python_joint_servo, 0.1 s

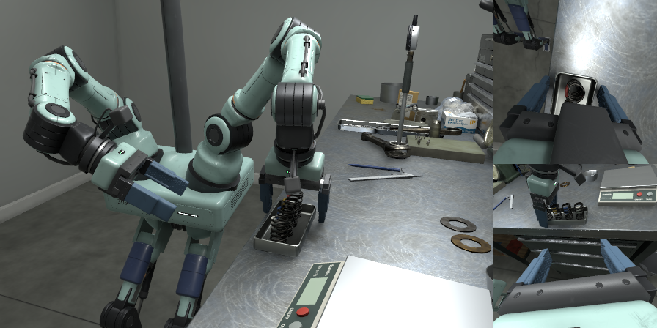R joints -26 52 10 61 35 60 86, 387 251 67, -24 84 -48, 96 27 0, 94. L joints 67 16 53 88 -35 89 171, 246 430 20, -34 0 -94, -1 100 0, 94. Torso joints 254. Camera 946 559 337, -90 -29 -31, -32 95 4
right.servo_j([-0.447, 0.903, 0.176, 1.062, 0.602, 1.050, 1.506])
right.gripper.move(0.094)
left.servo_j([1.167, 0.285, 0.928, 1.542, -0.603, 1.547, 2.987])
left.gripper.move(0.094)
torso.move(0.254)

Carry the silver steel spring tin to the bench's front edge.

right.servo_j([-0.446, 0.901, 0.177, 1.065, 0.603, 1.049, 1.505])
left.servo_j([1.182, 0.211, 0.934, 1.520, -0.564, 1.574, 2.952])
